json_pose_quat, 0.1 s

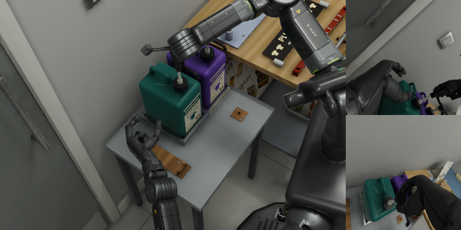R 554 -228 376, 4 -1 -100, 49 -87 3, 34, tips 15 21 125, 23 70 125, 6 70 125, -10 42 58, -22 41 53. L 562 -14 330, 13 -99 0, -99 -13 0, 50, tips 15 -14 124, 24 -79 126, 6 -80 126, -10 -40 66, -21 -39 60. Base. Camera 127 541 1397, 29 -47 -83, -91 -41 -8
{"right": {"position": [0.554, -0.228, 0.376], "rotation": [0.009, 0.967, 0.254, 0.018], "gripper": 0.034, "thumb": [0.015, 0.021, 0.125], "index": [0.023, 0.070, 0.125], "middle": [0.006, 0.070, 0.125], "ring": [-0.010, 0.042, 0.058], "little": [-0.022, 0.041, 0.053]}, "left": {"position": [0.562, -0.014, 0.330], "rotation": [0.467, 0.532, -0.467, 0.530], "gripper": 0.050, "thumb": [0.015, -0.014, 0.124], "index": [0.024, -0.079, 0.126], "middle": [0.006, -0.080, 0.126], "ring": [-0.010, -0.040, 0.066], "little": [-0.021, -0.039, 0.060]}, "base": [0.000, 0.000, 0.000]}

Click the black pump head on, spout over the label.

{"right": {"position": [0.554, -0.227, 0.376], "gripper": 0.019, "thumb": [0.015, 0.027, 0.124], "index": [0.023, 0.066, 0.125], "middle": [0.006, 0.067, 0.124], "little": [-0.021, 0.041, 0.052]}, "left": {"position": [0.562, -0.013, 0.330], "middle": [0.006, -0.079, 0.125]}}
